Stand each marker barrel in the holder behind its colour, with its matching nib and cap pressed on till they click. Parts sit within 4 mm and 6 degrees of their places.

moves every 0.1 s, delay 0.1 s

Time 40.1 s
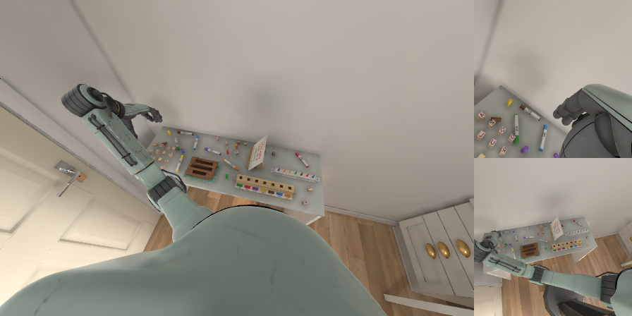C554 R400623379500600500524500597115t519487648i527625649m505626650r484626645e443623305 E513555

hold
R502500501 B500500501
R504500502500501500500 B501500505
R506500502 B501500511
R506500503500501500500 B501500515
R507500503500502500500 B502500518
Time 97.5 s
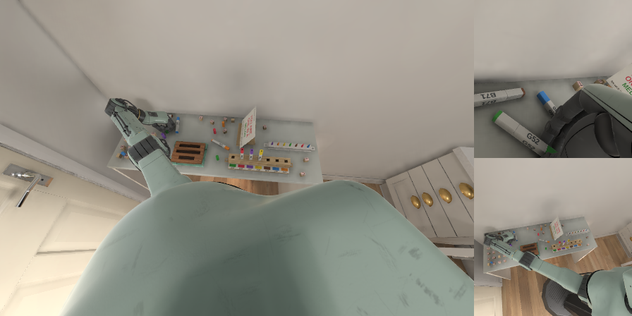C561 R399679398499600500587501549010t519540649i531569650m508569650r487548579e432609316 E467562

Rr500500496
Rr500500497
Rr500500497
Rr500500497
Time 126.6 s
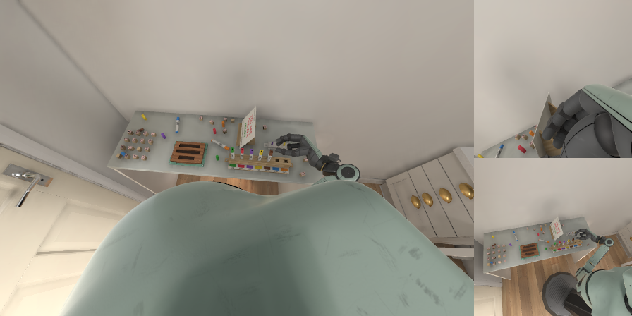C561 R545642346406530515519510598021t520536649i531576650m508576650r487548579e525656267 E467562

R458487515494503480500
R455491515494504481500
R455494515495504481500
R458497514495503482500
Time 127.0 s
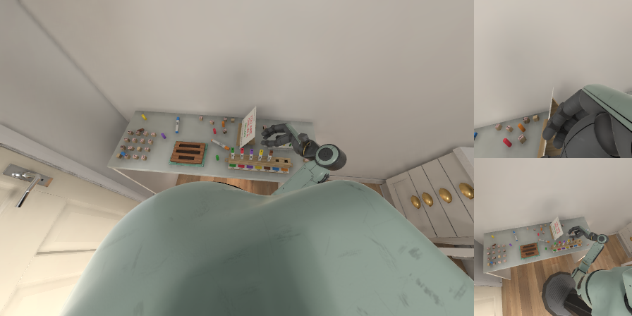C561 R529638352420558516528513595021t520536649i531576650m508576650r487548579e517658269 E467562

R461500513496503484500
R464503512496503485500
R467505511496503486500
R468506511496502486500
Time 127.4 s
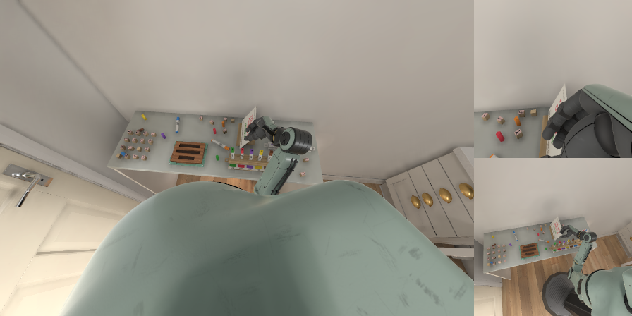C561 R512639358439578514536511593021t520536649i531576650m508576650r487548579e509659273 E467562

R469509511496502486500
R471512511496503486500
R472514510496503486500
R473518509496503485500
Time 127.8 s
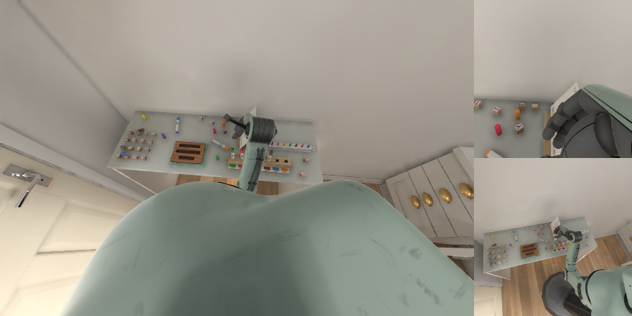C561 R499643363458590511542509590021t520536649i531576650m508576650r487548579e501659277 E467562

R475523508496503484500
R477528508495503483500
R481535507495503482500
R487540505496503483500
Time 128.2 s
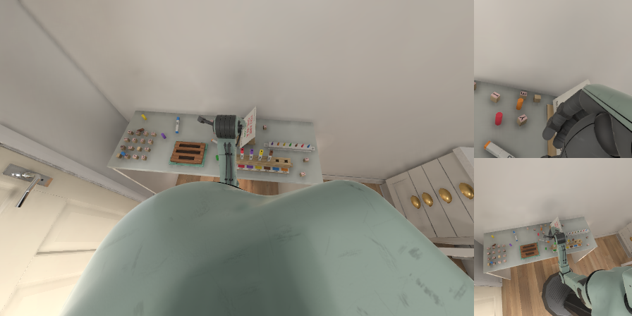C561 R489653366481598505547505588021t520536649i531576650m508576650r487548579e492659276 E467562

R494536502497503488500
R498527500498502494500
R500515500
R501505500500500499500
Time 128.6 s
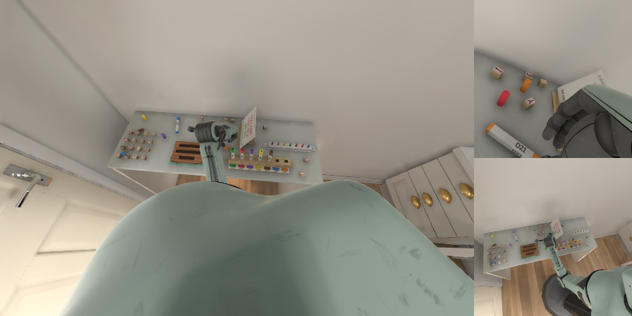C561 R486669368500600500551500586021t520536649i531577650m508576650r487548579e489661270 E467562

hold
hold
hold
R500500500
R500505500
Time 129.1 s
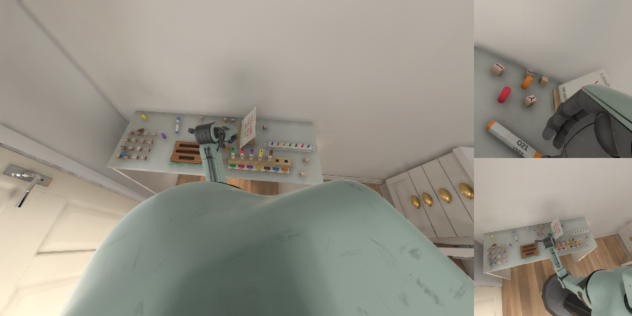C561 R486670367501600500551500586021t520536649i531577650m508576650r487548579e489661270 E467562

R500510500501500501500
R500513500
R500515500
R500515500
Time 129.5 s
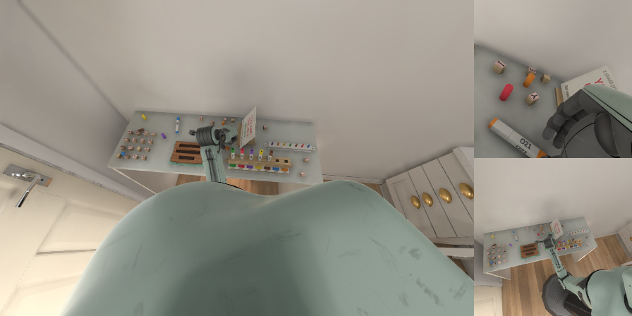C561 R486673368500600501551500586021t520536649i531577650m508576650r487548579e490661267 E467562

R500512500
R500509500
R500506500
R500503500
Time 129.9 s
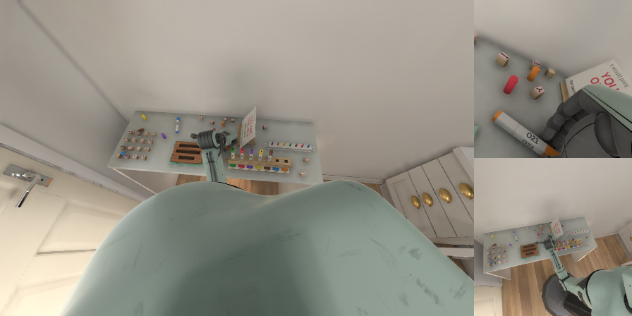C561 R486679368500600500551500586021t520536649i531577650m508576650r487548579e490662265 E467562

Rt500503500i500499500m500498500
Rt500505500i500495500m500495500
Rt500506500
Rt500507499i500495500m500495500
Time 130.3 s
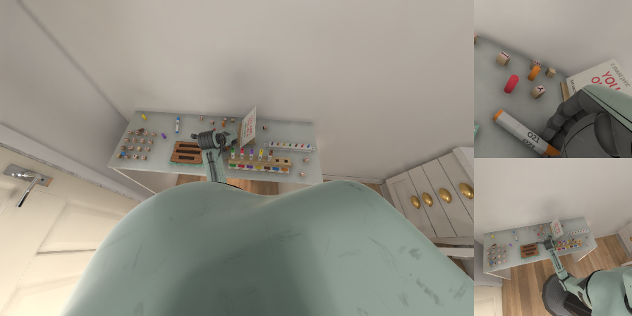C561 R486679368500600501551500586019t519537649i531575650m508574650r487548579e490662265 E467562

Rt500507499i500495500m500495500
Rt500502499i500495500m500498500
Rt501507498i499498499m499498499
Rt502517495i498495498m499494497r500500497
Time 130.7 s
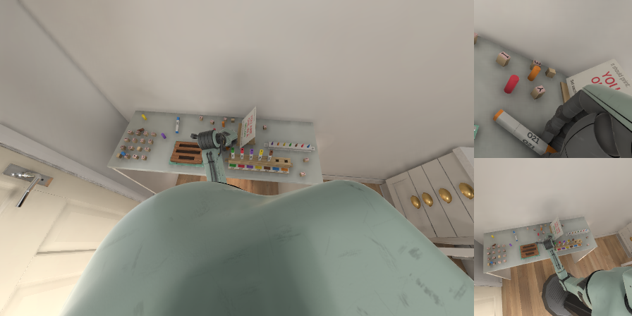C561 R486679368500600501551500586012t519539649i531570650m509569650r487548579e490662265 E467562

Rt503526491i498491496m499490495r500500496
Rt503527490i498489495m499489494
Ri498488495m499488494r500500497
Rr500500497
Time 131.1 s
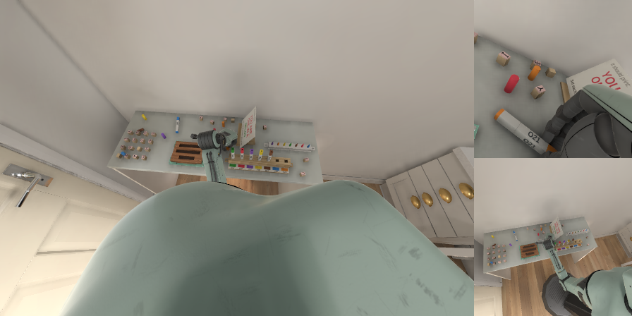C561 R486679368500600501551500586009t520541649i531570650m508569649r487549576e490662265 E467562

Ri498488496m500489495r500500497
Rr500501497
hold
R500500500t502525491r500501497
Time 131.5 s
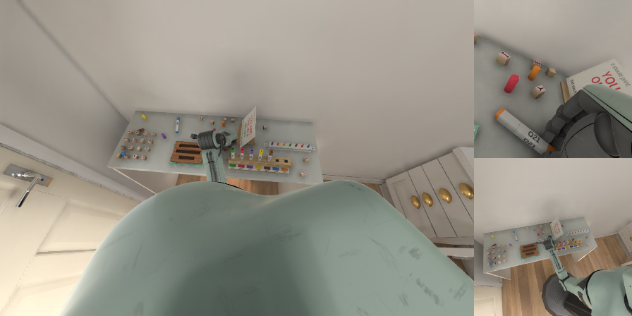C561 R486679368500600501551500586009t520542649i530570650m508569649r487549572e490662265 E467562

R501490500501498498500t502523492i498489496m499490495r500501497
R502478502502496495500t502522492
R506466505504492491500t502521493i499490497m499490496r500501498
R510459508506489488500m499491496r500501499
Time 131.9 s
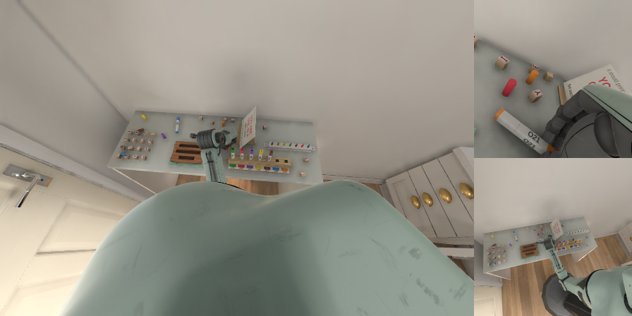C561 R487675368503600502549497587009t519542649i530570650m508569649r487550568e490661265 E467562

R515456510507488487500
R518456510507487487500t501520493
R520457509506487487500i498491496
R522458508507487487500
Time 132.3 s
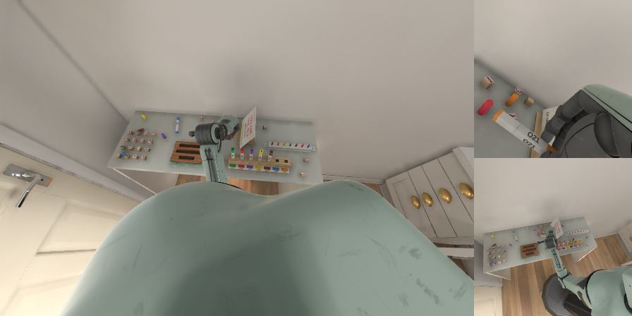C561 R494656372521597514530480593009t519541649i531570650m508569650r487551567e489661270 E467562

R524460506507487486500
R526463504507487486500
R528466502508486485500
R530469500508486485500
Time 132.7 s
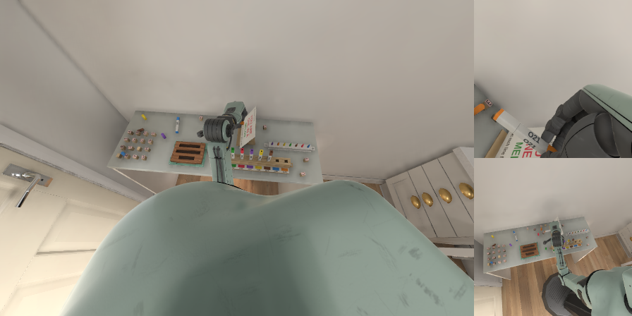C561 R503640376534590527508469595009t519541649i531570649m508569650r487551567e491660274 E467562

R531474497508485484500
R532478494509484484500
R532484491508485485500
R531488489508486485500
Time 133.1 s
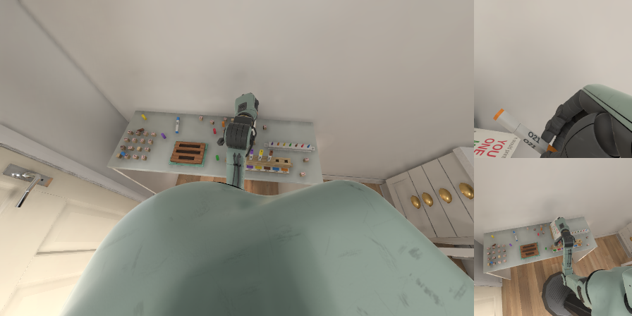C561 R519625376546574549475458587009t519541649i531570649m508569650r487551567e496661269 E467562

R528493488508487485500
R526497487507487486500
R526501486507488487500
R525505484506488487500
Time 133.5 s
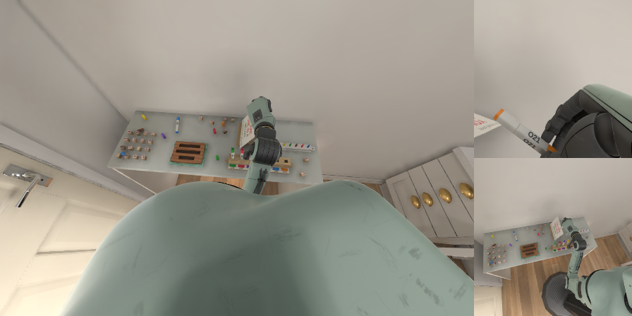C561 R531621371549557566448458574009t519541649i531570649m508569650r487551567e499662260 E467562

R524507483506488487500
R524509482506488488500
R523513481506488488500
R523516479506488487500
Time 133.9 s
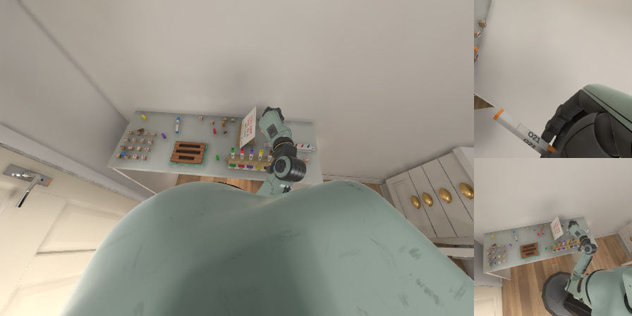C561 R542623364544541580428463559009t519541649i531570649m508569650r487551567e497663254 E467562

R523519477507487486500
R523523475507486486500
R522527473506486485500
R521531472506486485500
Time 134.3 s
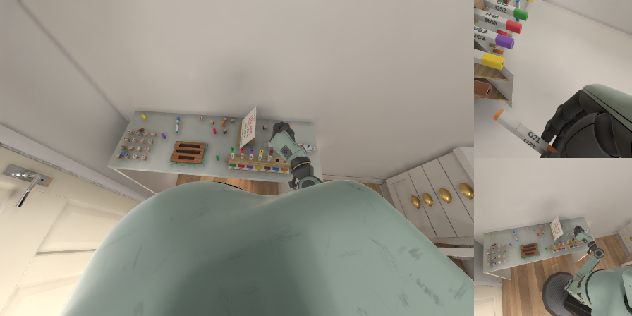C561 R552630354534523591412474539009t519541649i531570649m508569650r487551567e498663252 E467562

R519533474507485485500
R516533476506485485500
R510529483505488488500
R504524492503492492500
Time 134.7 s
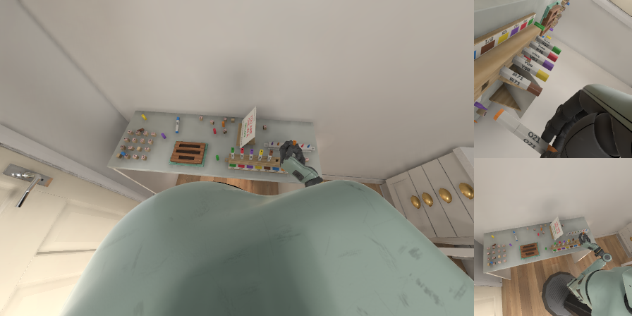C561 R560642342517505598402492517009t519541649i531570649m508569650r487551567e504662253 E467562

R501515498500495495500
R499506500499498498500
hold
Rt501519494i498491497
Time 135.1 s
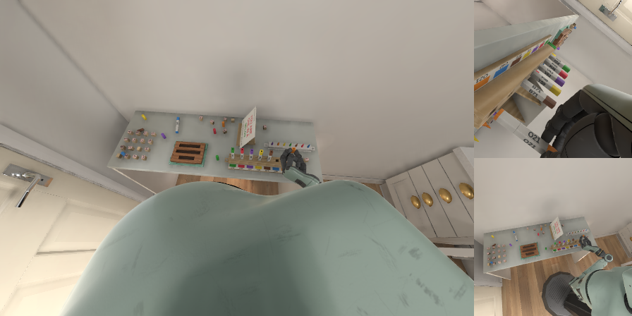C561 R561649339509500600400500509009t519541649i531570649m508569650r487551567e507662254 E467562

hold
R500501500500500499500
R501502500500499498500
R500503500
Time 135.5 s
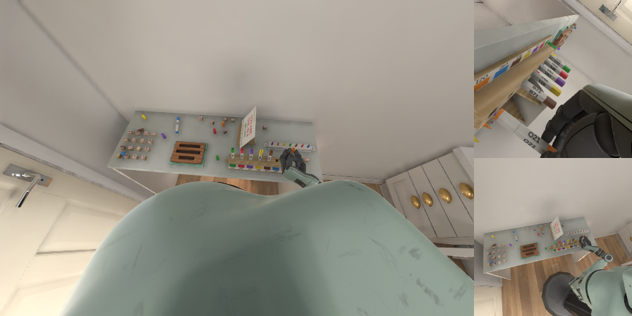C561 R561649340509501600400500509009t519541649i530570650m508569650r487551567e507662254 E467562

R500503500500500499500
R500503500
R500502500
R500503500
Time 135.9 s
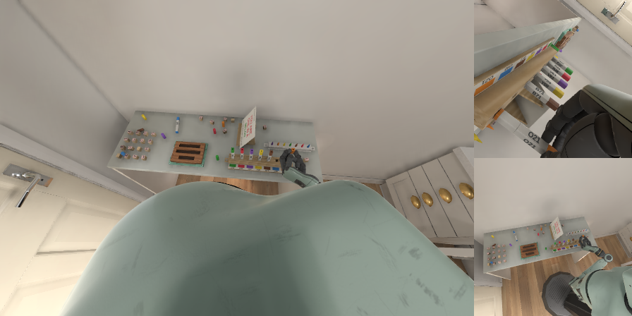C561 R561651340509501600400502509009t519541649i530570650m508569650r487551567e507662254 E467562

R500504500
R500504500
R500505500
R499505500
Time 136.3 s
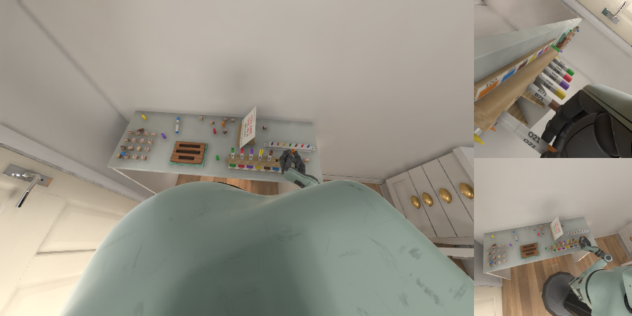C561 R561652340509501600400502509009t519541649i530570650m508569650r487551567e507662254 E467562

R499506500
R500506500
R500506500
R500505500
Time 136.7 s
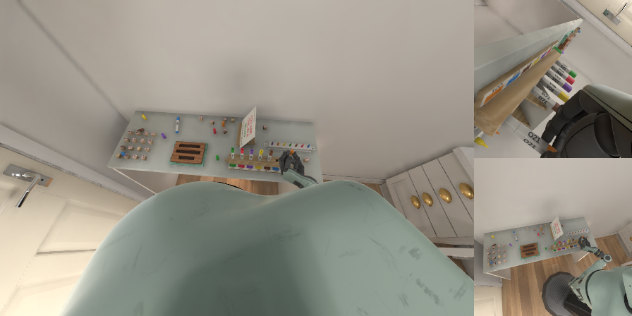C561 R561655340509501600400502509009t519541649i530570650m508569650r487551567e506662254 E467562

R500505500
R500506500
R500506500
R500505500
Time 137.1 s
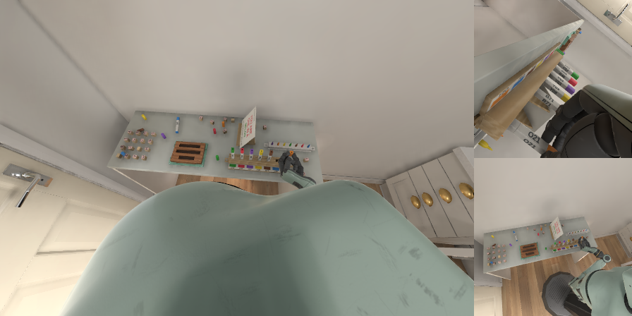C561 R561657340509501600400502509009t519541649i530570650m508569650r487551567e506662253 E467562

hold
hold
Rt501517495i499492498
Rt500508498i499496499m500496498
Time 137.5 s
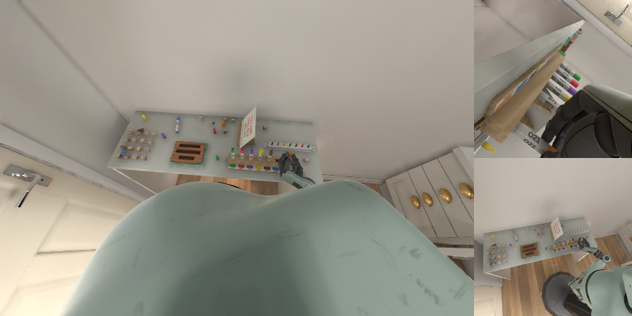C561 R561658340509501600400502509009t519541649i530570650m508569650r487551567e506662253 E467562

Rt500500499i500500499m500501500
Rt500499500i500501500
Ri500501500m500501500
Ri500501500m500501500
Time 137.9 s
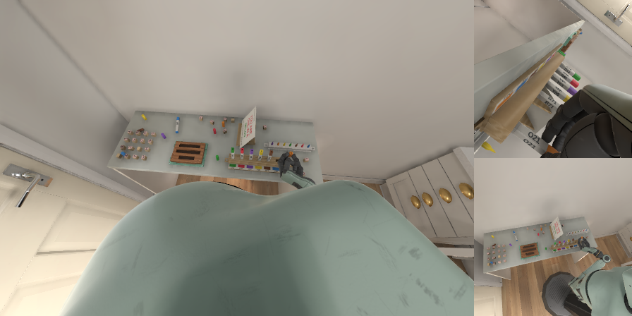C561 R561658340509501600400502509012t519539649i531571650m508571650r487551567e506662253 E467562

Rt500499500i500502500m500502500
Rt500496500i500504500m500505500r500499502
Ri500504500r500498506
Rt500498500r500499506
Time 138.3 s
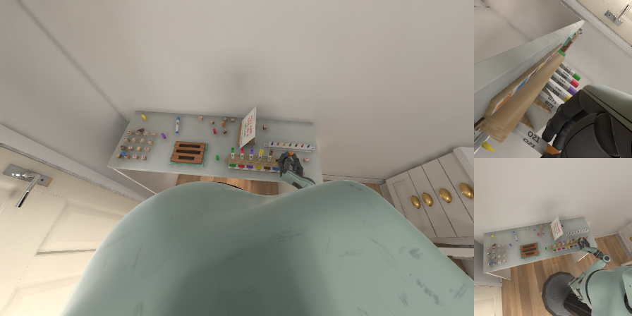C561 R561658340509501600400502509017t519538649i531573650m508573650r487551568e506662253 E467562

Rr500499507
R500500499r500499506
Rt501500500r500499505
R499497497
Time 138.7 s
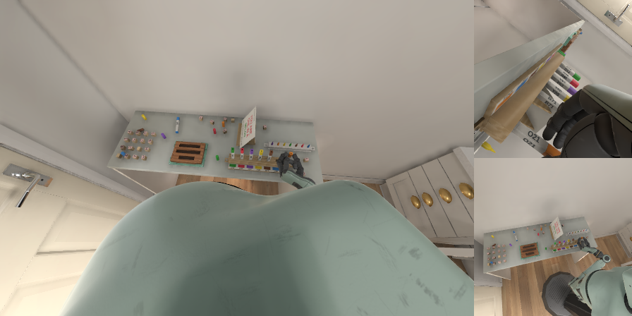C561 R561658340509501600400502509022t519536649i531576650m508576650r487549577e506662253 E467562

R499494494
R499489489499500500500
R498484484497500500500
R491477487491500501500
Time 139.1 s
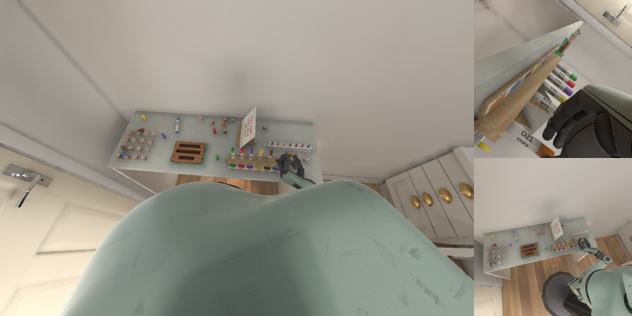C561 R561656337509501600400502509022t520536649i531576650m508576650r487548579e505662253 E467562

R481471496484500502500
R470471508481500502500
R460476519482500502500
R455482525484500502500
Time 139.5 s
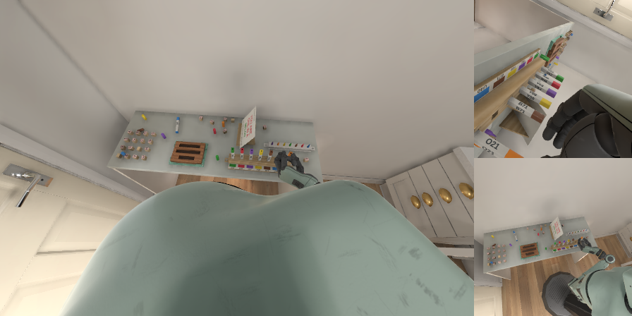C561 R553645335509523597400502509022t520536649i531576650m508576650r487548579e504662253 E467562

R453487527487500502500
R453490527488499502500
R454492527489499501500
R456493526490499501500
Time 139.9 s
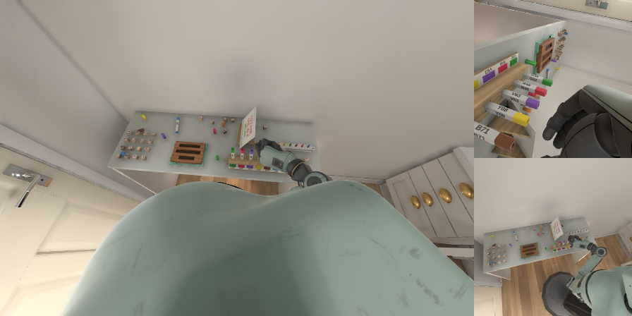C561 R533640346509544589400502509022t520536649i531576650m508576650r487548579e503662256 E467562

R457495526491499502500
R458496526491499502500
R457497526491499502500
R456498526491499502500
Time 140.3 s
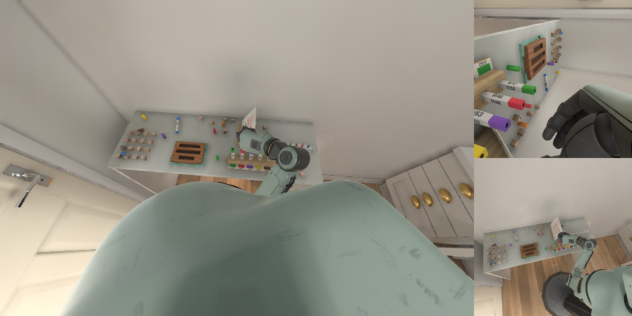C561 R514638357509558581400502509022t520536649i531576650m508576650r487548579e503661263 E467562

R454498527491499501500
R453499528491499501500
R452500528491499502500
R450501529490499502500
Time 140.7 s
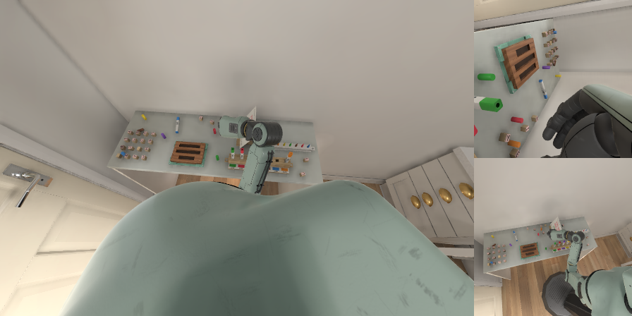C561 R494638368508569572400502509022t520536649i531576650m508576650r487548579e502659275 E467562

R449502530490499502500
R448503531489500501500
R448504531489500501500
R448505531489499502500
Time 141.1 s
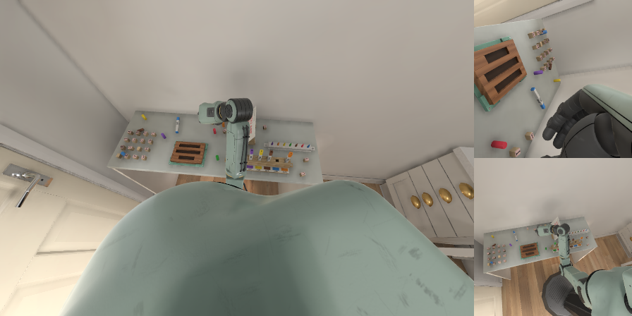C561 R472639381507580560400501510022t520536649i531576650m508576650r487548579e496654291 E467562

R448506530489499502500
R448508530489499502500
R449510530488499502500
R452512528488500502500
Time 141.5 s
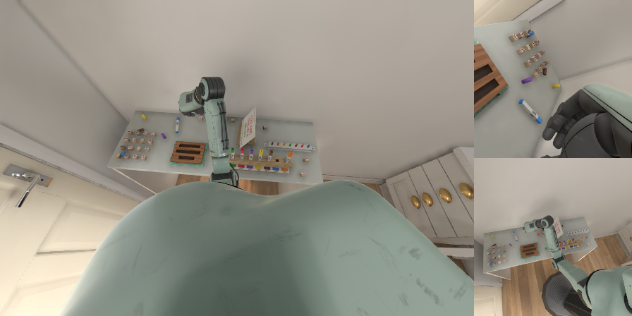C561 R450641393505589545400501509022t520536649i531576650m508576650r487548579e486645306 E467562

R456513526488500502500
R462515523489499502500
R467516520489499502500
R472519517489500502500
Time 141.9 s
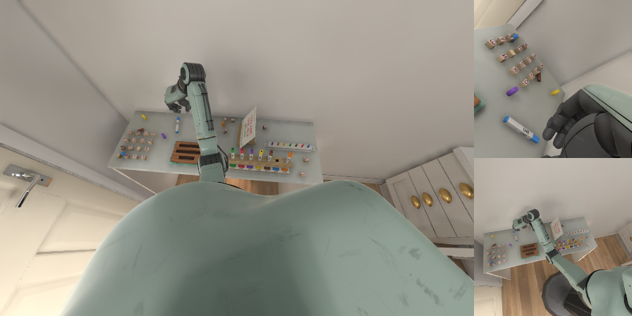C561 R431647404503596527400501509022t520536649i531576650m508576650r487548579e477634319 E467562

R478522514489500502500
R483524511490500502500
R487525509490500502500
R492527506491500501500
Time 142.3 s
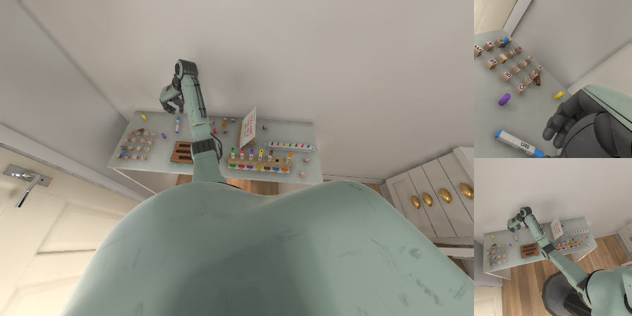C561 R421656409502599510400501510022t520536649i531576650m508576650r487548579e472624327 E467562

R497527503493500501500
R500518501
R501506500
hold
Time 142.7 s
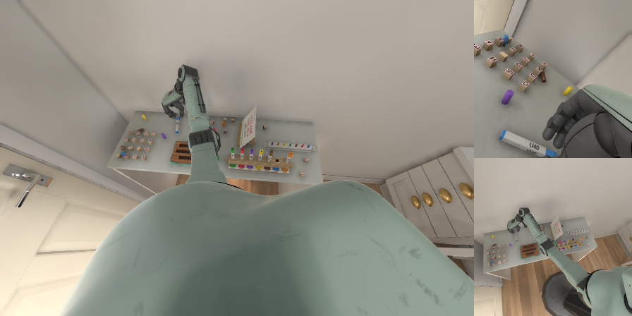C561 R418666411501600499400501510022t520536649i531576650m508576650r487548579e471618331 E467562

hold
R500509500
R500517500500499501500
R500519500
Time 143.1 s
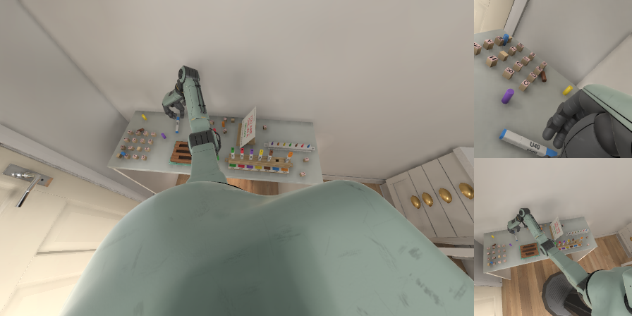C561 R418667411500600500400500510022t520536649i531576650m508576650r487548579e471619331 E467562

R500516500500500500500
R500513500
R499510500
R500507500
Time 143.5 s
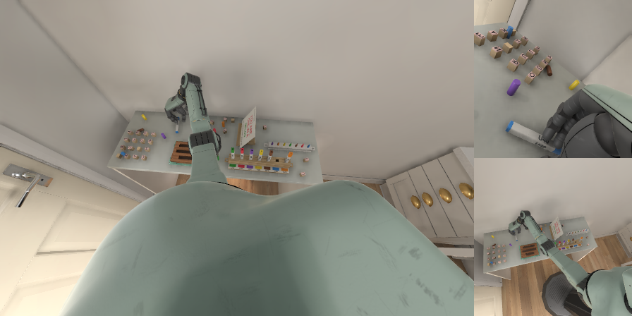C561 R418675411500600499400500509022t520536649i531576650m508576650r487548579e472619331 E467562

R500504499
R501504495
R502504490
R503504486
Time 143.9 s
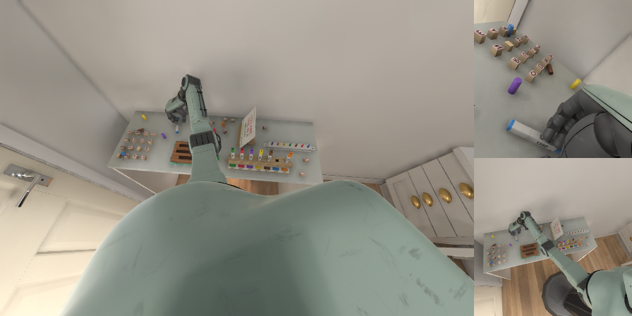C561 R418676410499600500400499509021t520536649i530575649m508576650r487548579e472620330 E467562

R503504483
R503504482i501501501
R503504483i501502501
R502504484
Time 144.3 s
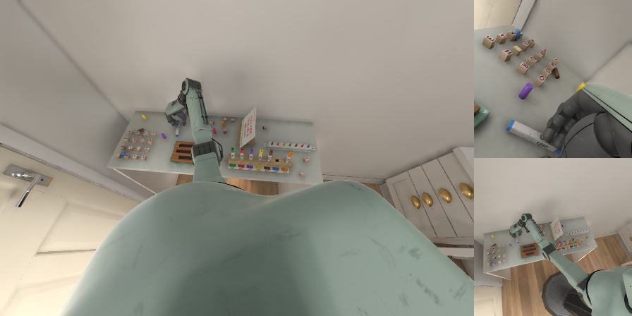C561 R419676404499600500400499509021t520536649i530575649m508576650r487548579e473628324 E467562

R502504487
R502504492
R501502497
R500499499i500503501
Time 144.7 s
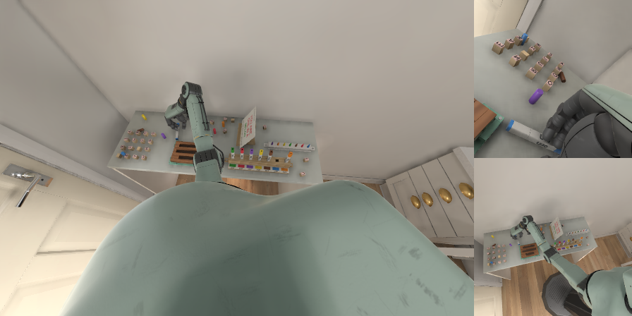C561 R420676399499600500400499509021t520536649i531575650m508576650r487548579e474632320 E467562

R500496500
hold
Ri500499500
hold
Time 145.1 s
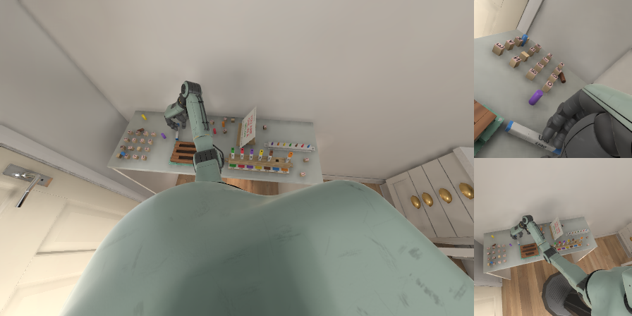C561 R420675399500600500400500509022t520536649i531578651m508576650r487548579e474632320 E467562

Ri500498499
R500498499
R503488492500498500500
R505479487500495500500
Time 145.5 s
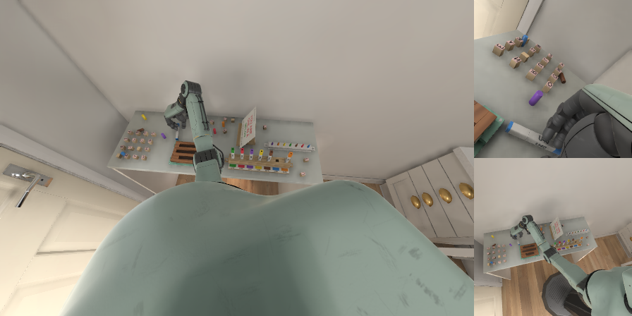C561 R420674398500600500400500509021t520536649i531576650m508576650r487548579e474632319 E467562

R497481499500491500500
R486487515500487500500
R483497523500488499500
R486508521500493499500
